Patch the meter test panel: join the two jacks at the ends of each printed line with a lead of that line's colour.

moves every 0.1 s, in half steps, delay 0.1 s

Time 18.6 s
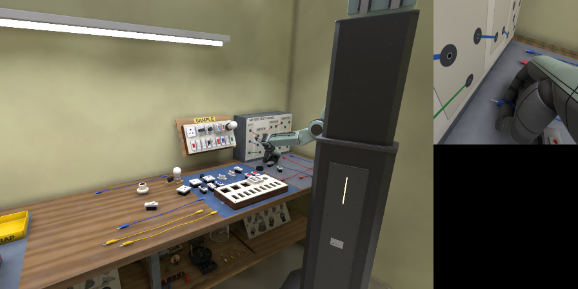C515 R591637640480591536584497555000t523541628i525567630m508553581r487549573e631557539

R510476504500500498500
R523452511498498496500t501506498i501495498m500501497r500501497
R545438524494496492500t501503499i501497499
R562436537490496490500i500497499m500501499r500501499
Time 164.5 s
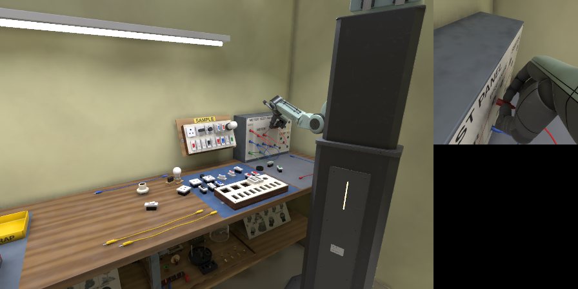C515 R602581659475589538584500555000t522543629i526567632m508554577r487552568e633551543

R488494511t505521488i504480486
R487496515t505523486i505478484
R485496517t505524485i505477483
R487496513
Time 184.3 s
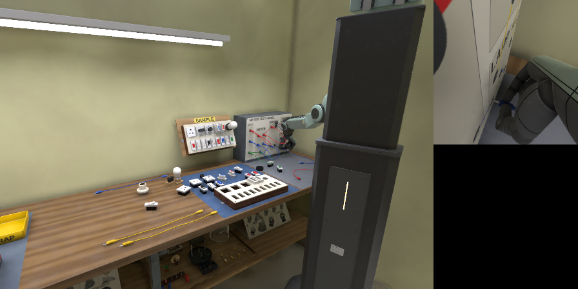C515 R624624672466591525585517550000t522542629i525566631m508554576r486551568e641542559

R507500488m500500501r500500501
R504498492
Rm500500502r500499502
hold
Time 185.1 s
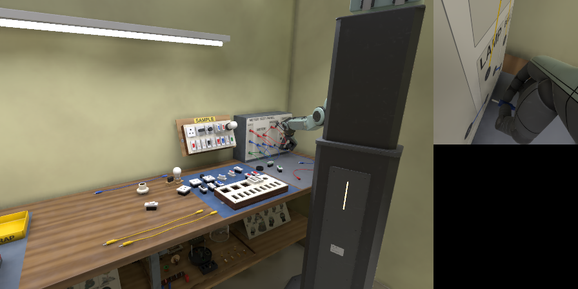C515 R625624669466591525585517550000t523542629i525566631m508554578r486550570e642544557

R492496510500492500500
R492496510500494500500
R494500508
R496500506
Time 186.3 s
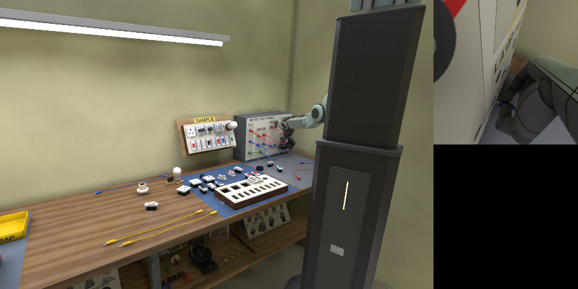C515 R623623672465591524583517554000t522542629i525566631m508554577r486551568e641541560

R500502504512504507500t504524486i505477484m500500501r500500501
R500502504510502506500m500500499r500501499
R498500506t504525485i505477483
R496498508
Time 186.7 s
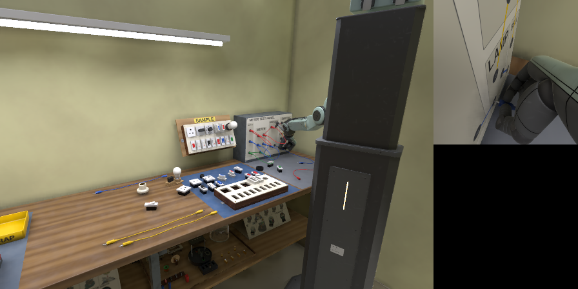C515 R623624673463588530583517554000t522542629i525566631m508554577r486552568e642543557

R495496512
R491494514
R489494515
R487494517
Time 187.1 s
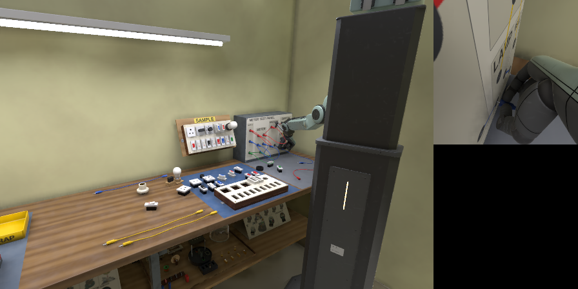C515 R622624674463588529583517554000t521543628i525566632m508554576r486552568e641542559

R485494521
R485494521
hold
R489494517
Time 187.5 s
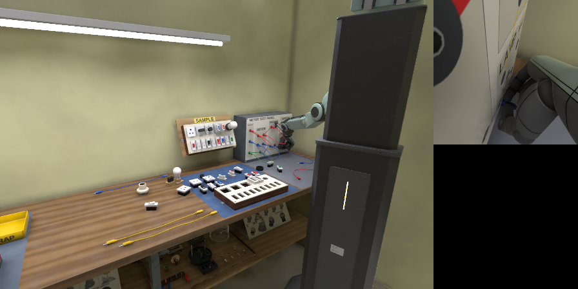C515 R621624675463588529583517553000t519543628i525566632m508554576r486552568e640539561

hold
hold
R496498508t504516492i503483490
R500500504t501504498i501496498
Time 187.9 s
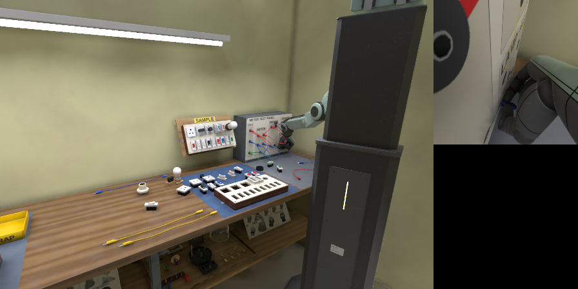C515 R621624675463588529583517553000t519543628i525566632m508554576r486552568e640538562

R500500502t500499500i500501500
R500502500
R502504496t500499500
R506502494500498500500t500499500i500501500
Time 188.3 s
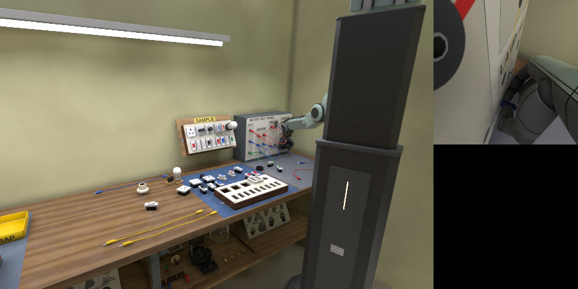C515 R621623675463588530583517554000t519542628i525568632m508554576r486552568e641540560

R508504490t500496500i499504500
R510502490500498502500t501492501i498510499m500499505r500498504
R506500494t503492501i499508499m500500507r500499506
Rt503497500i500504499m500500507r500499506
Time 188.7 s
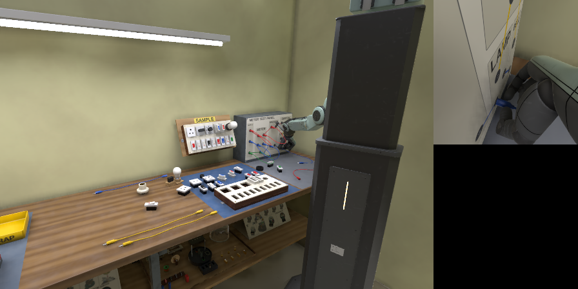C515 R623624673462588529582518555011t520534629i523576631m508553581r486550572e642544557

R496500502t501501500m500500507r500499506
Rt501501500i500498500m500499507r501498506
Rt500504500i500495500
Rt500505500i500495500
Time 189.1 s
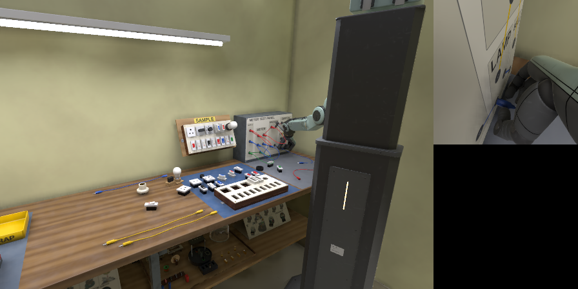C515 R622624673462588529582517555009t522535629i524574631m508552589r487548579e642543557

Ri501495500r500500501
Ri500495500
Rt500502500i500495500
Rt500502500i500495500
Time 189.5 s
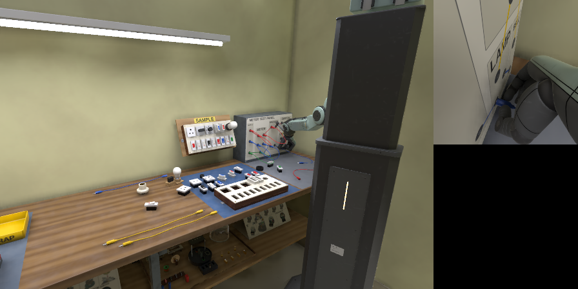C515 R622624673462587529582518555002t522540629i524569631m508552590r487548580e642543557

Rt500499500i500499500
Rt501508496i502492495m500500498r500500498
Rt503517491i504484489m500499496r500500496
Rt504524486i505479484
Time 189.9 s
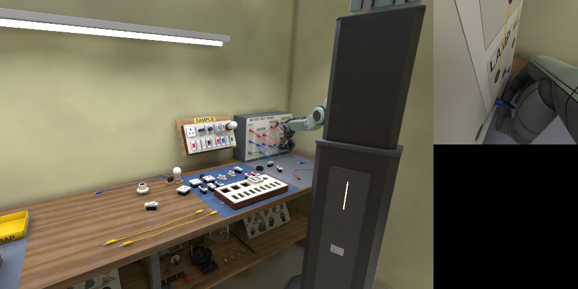C515 R623624673462587529582518555000t522541628i525566630m508552589r487548579e642543557

R500498500t503522487i505479485m500500496r500500496
Rt503522488i505479486m500500496r500500497
R498496502t502518491i504482489m500500496r500500497
R496496504t502514494i503486492m500500496r500500497
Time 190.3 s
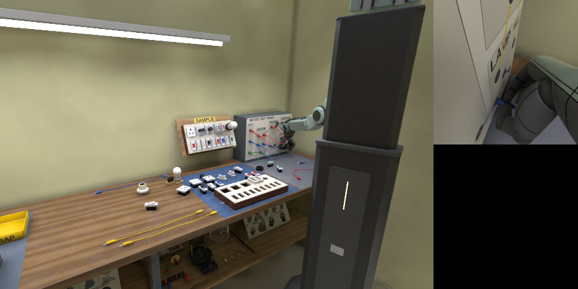C515 R622624673462588529582518555000t522542628i525566631m508552583r487548574e642543557

R492496506t502513494m500500496r500501497
R490494508t502515492i503484490m500500496r500501497
R488494511t503517490i504482488m500500497r500501497
R487494513t504520489i505480486m500501498
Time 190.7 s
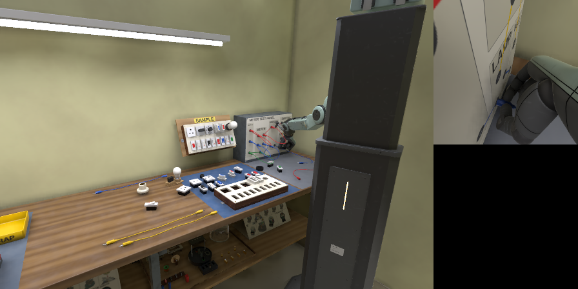C515 R622624674462588529582518554000t521543628i525566631m508552578r487549570e642542558

R485494513t505522487i505477484r499501498
Rt505523487i505477483m500502499r499502499
R487494513
Rm500501499
hold
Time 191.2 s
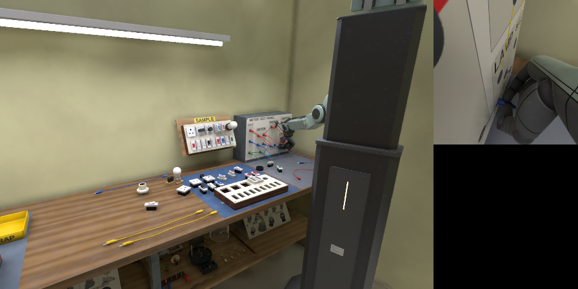C515 R622624674462588529582518554000t521543628i525567631m508554576r486552568e641541559

hold
R494496508t502512494i502487493
R500500502t501500500i500499500
R500500500t500499500i500501500
R500502500
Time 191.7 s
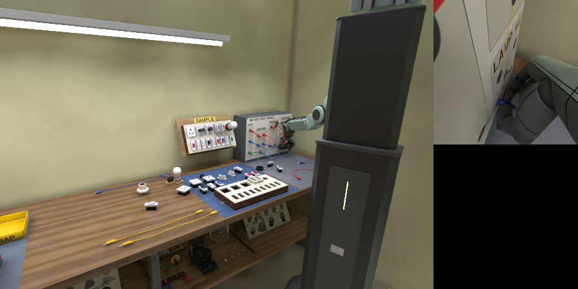C515 R622624674462587530582518555000t521542628i524567631m508554576r486552568e642542558

R502502498t500499500i500501500
R506500494t500501500i500499500
R515488485t500497500i500503500
R525474475t500492501i499510499m500499505r500498504
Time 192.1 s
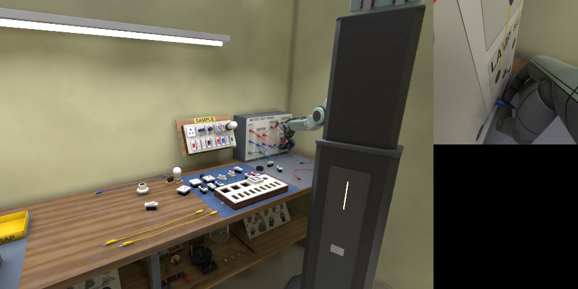C515 R623623673462588529582518555001t521541628i524568631m508554576r486552568e642543557

R532468463500496498500t501493500i499509499m500499507r501497507
R536468456500492498500t501497500i499504500m500500507r501497508
R538468454500490498500t501502500m499500507r500499507
R542474448502482496500m499500506
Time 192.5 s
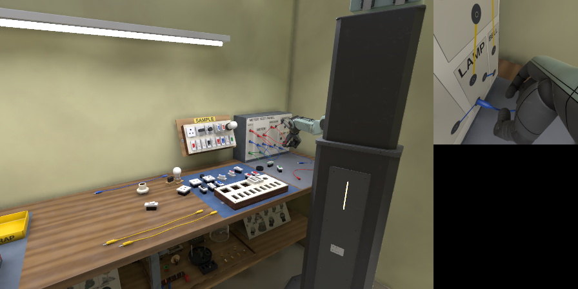C515 R630616664462588528580516558011t522535628i523577631m508553583r487548576e647552546

R551488436506468494500m500499505r500500503
R559498427506458492500m500500502
R557504429508454492500m500500502r500500501
R551508436508456492500m500500501
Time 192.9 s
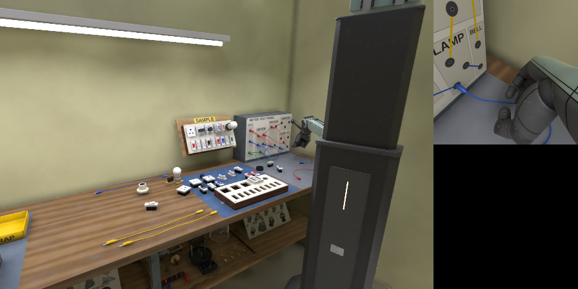C515 R641614650460589521564510576009t522537629i523576631m508552589r487548579e655562528

R545512440508458492500
R542512446508460494500
R540514446508462496500
R538518448508464496500
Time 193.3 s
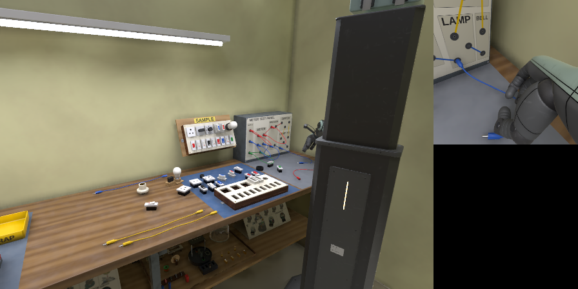C515 R652617635460591514534501594008t522537629i523576631m508552589r486548580e661566512

R524534459508470496500
R509546472506478498500
R501534486502488498500
hold
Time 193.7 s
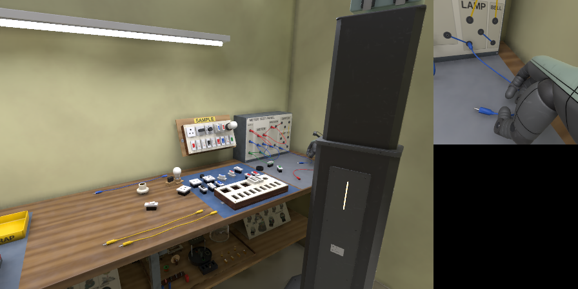C515 R655624628460591511517496598008t522537629i523576631m508552589r486548580e662567507

hold
hold
hold
R480514505500494500500
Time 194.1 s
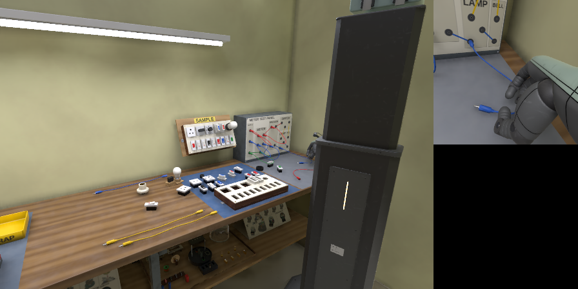C515 R655624628460591511517496598008t522537629i523576631m508552589r486548580e662567508

R462528512500488502500
R462542512500488502500
R474550507500492500500
R484544503
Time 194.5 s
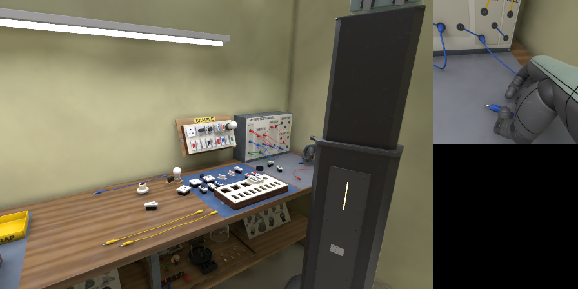C515 R648633630459591507509497600008t522537629i523576631m508552589r486548580e662566512

R492532500
R498516500
hold
Rt500502501i501496500
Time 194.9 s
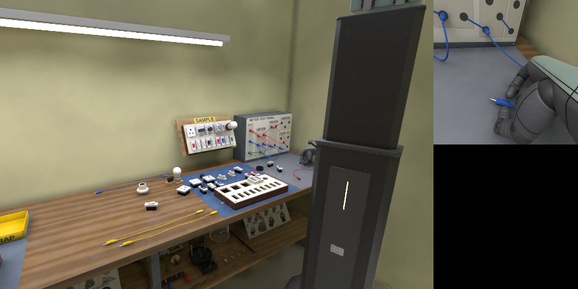C515 R647637631459591507509496600008t523537628i523576631m508552589r486548580e662566514

Rt500504501i501494500
hold
Ri500494499
Ri500494500
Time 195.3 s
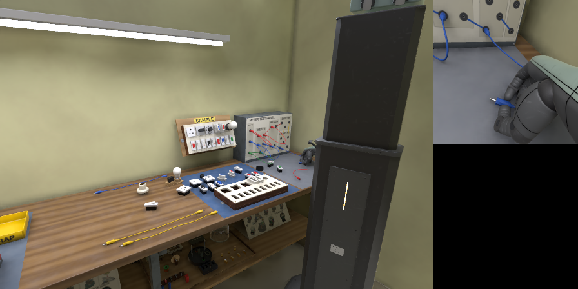C515 R647637631459591507509496600002t523540629i524571631m508552589r486548580e662566514

Rt499502500i501495500
Rt499500499i500499499
Rt500503498i501497497m500500497r500500498
R500504498t500506497i501495496m500500496r500500496
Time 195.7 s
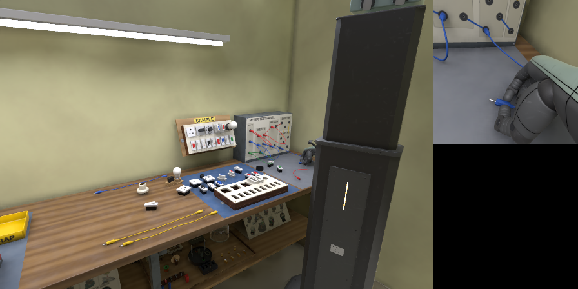C515 R647637631459591507509496599001t523540628i525568631m508552589r486548580e662566514

Rm500500496
Rt500507498i501494498m500500496r500500496
Rm500500496r500500497
Rm500500496r500500497
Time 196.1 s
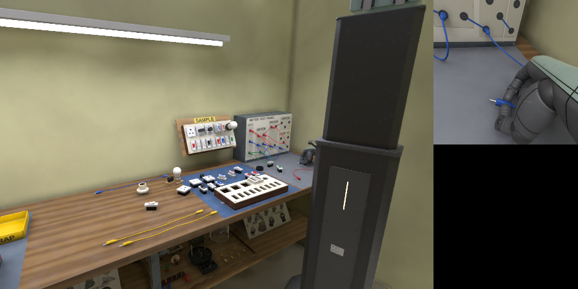C515 R647637630459591507509496600000t523541628i525567630m508552584r486548575e662566514

Ri501494497m500500496r500501497
Rm500500496r500501497
R496488502498504500500
R488464509494512500500m500501497r500501497
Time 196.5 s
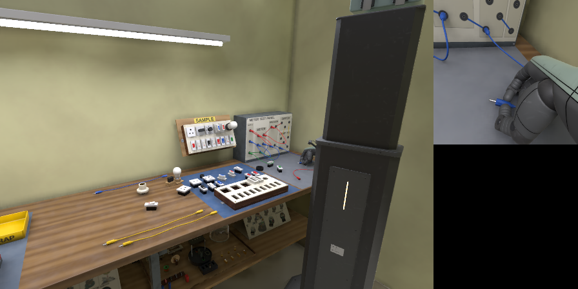C515 R646637630459591507510497599000t523541628i525566630m508552579r486549571e662566513

R479450517490520502500t501505498i501496498
R471456521484528503500t501504499m500501498r500501498
R467466523482532503500t501505498r500502499
R465470526482536505500t501506498i500495498
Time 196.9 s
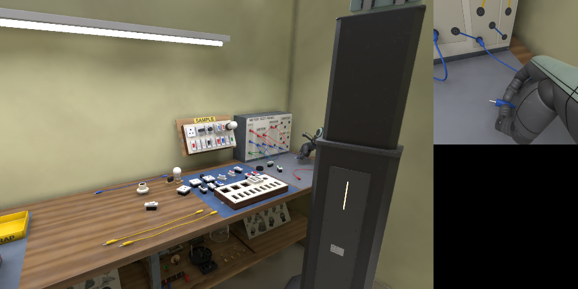C515 R641627634458591506527506596000t523541629i525566630m508554576r486550568e660566514

R463472528480540507500t501507497i500494497
R459470530480542509500
R455472532478544511500
R452470536477548515500t501508497i501492496
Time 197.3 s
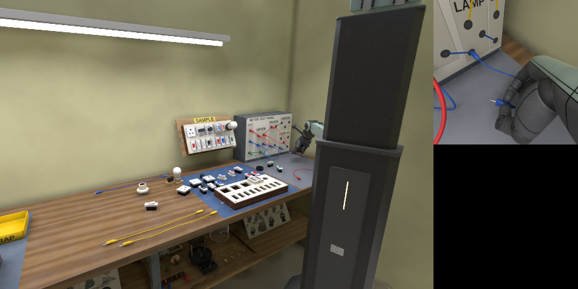C515 R632620641454588506557524579000t523542628i525567631m508554576r486552568e655562526

R444472546479550517500
R437480559483548517500
R441490561487536513500
R454500554492518506500
